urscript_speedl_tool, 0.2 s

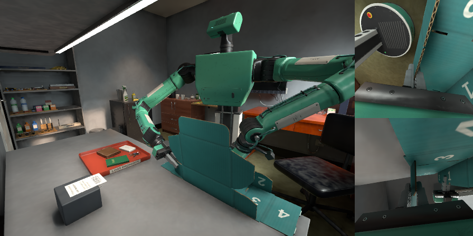R -5 369 657, 64 43 -64, 71 1 71, 14. L 232 375 624, -15 93 33, -70 14 -70, 3. Base. Camera 429, 0 23 97, 100 2 0

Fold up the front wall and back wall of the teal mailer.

speedl(in_tool([0.080, 0.003, 0.027, 0.02, 0.53, -0.06]), a=5) # right
rq_move(226) # right
speedl(in_tool([-0.001, 0.012, -0.002, 0.22, -0.01, -0.07]), a=5) # left
rq_move(255) # left
set_base([0.000, 0.000, 0.00])
